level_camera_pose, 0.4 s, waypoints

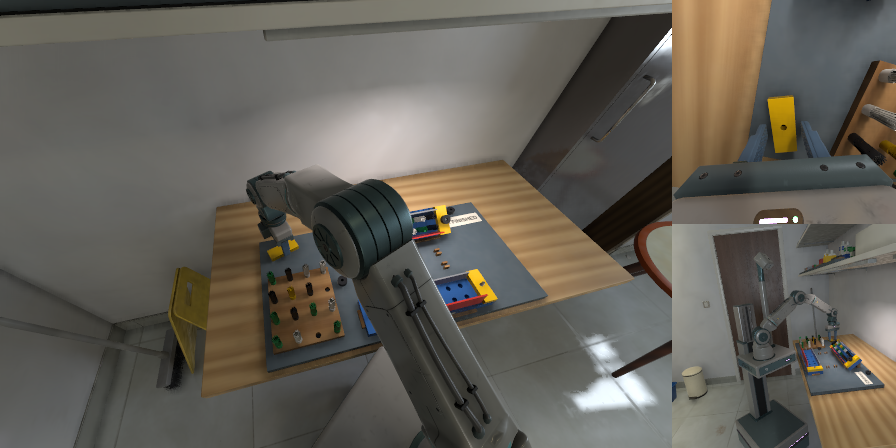R -161 620 433, 1 100 0, 54 -1 -84, 48. Base. Head 40 50. Camera 671, 0 77 64, 100 0 0
R460655358501600500554499416048 B500500500 E500500

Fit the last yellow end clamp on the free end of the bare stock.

R460659358501600500554499416048
